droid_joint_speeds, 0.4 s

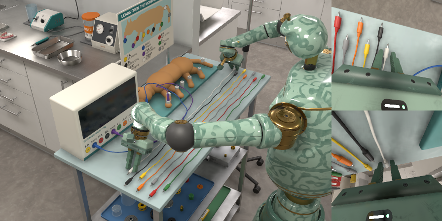R joints 111 48 -128 81 -137 98 -83, 541 -485 17, 0 -57 -82, 100 0 0, 21. L joints 105 47 -116 84 -138 106 -85, 541 416 16, -2 47 -88, 100 0 -2, 21. Torso joints 311. Base. Camera -141 1184 1003, 46 -67 -58, -83 -55 -2

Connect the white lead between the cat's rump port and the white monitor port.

[0.00, -0.01, 0.00, -0.01, 0.00, 0.00, 0.00, 1.00, -0.01, 0.01, 0.01, 0.00, 0.01, -0.02, 0.00, 1.00, 0.000, 0.000, 0.000, 0.000]
